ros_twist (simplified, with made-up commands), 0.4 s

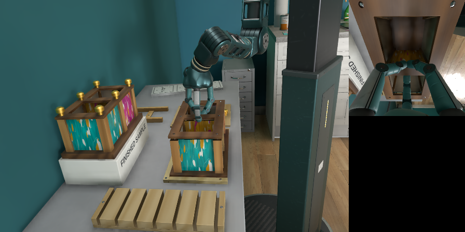R 115 312 143, -2 6 -100, -100 -4 2, 16, tips 0 -8 150, 6 4 152, -30 17 152. Base. Camera -445 969 525, 66 -63 -40, -72 -68 -11

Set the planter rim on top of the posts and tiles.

twist: {linear: {x: 0.001, y: 0.000, z: -0.019}, angular: {x: 0.00, y: 0.00, z: 0.00}}
gripper: {position: 0.001}
thumb: {thumb_x: 0.000, thumb_y: 0.000, thumb_z: 0.000}
index: {index_x: 0.000, index_y: 0.000, index_z: 0.000}
middle: {middle_x: 0.000, middle_y: 0.000, middle_z: 0.000}
cmd_vel: {linear: {x: 0.000, y: 0.000}, angular: {z: 0.000}}
